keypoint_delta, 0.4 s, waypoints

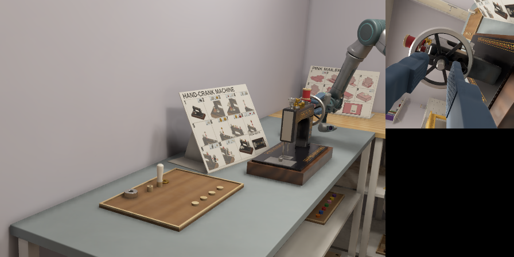R 508 343 1886, -56 2 -83, -4 100 5, 30. Base. Camera 521, 1 23 97, 100 -5 0

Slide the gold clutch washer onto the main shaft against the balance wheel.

R434449514551547471551545490 B500500500
